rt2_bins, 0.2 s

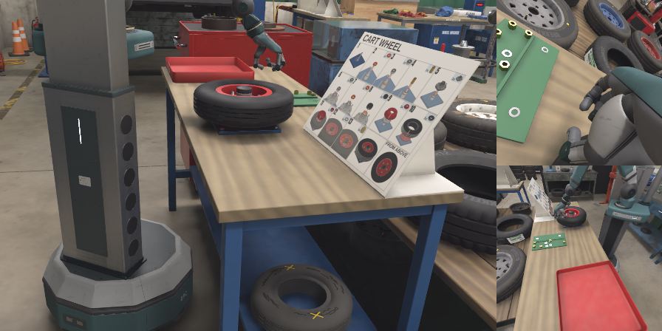R 280 -464 940, 2 11 -99, 31 -94 -9, 16, tips 17 25 106, 17 69 107, 6 44 74. Base. Camera -1268 -971 1261, 87 31 -39, 36 -93 5

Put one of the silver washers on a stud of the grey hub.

0 155 134 102 117 130 151 208 128 123 129 127 133 130 129 128 130 128 128 128
